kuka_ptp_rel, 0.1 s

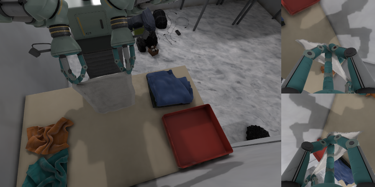R joints 133 25 -99 101 -124 97 56, 568 -87 450, 71 0 -70, -69 17 -70, 2, tips 0 -4 146, 11 0 143, -4 10 144. L joints 132 28 -98 102 -124 98 44, 569 110 450, 70 0 -71, 71 0 70, 0, tips 0 9 148, 3 -5 147, -7 -3 149. Torso joints 308. Base. Camera 886 49 897, -41 16 -90, 27 96 5

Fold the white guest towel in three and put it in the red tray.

R: PTP_REL {A1 -0.06, A2 -0.07, A3 -0.03, A4 -0.33, A5 0.02, A6 -0.09, A7 -0.21}
R: GRIP(23.9)
L: PTP_REL {A1 -0.08, A2 -0.06, A3 -0.07, A4 0.05, A5 -0.37, A6 -0.19, A7 0.23}
L: GRIP(42.1)
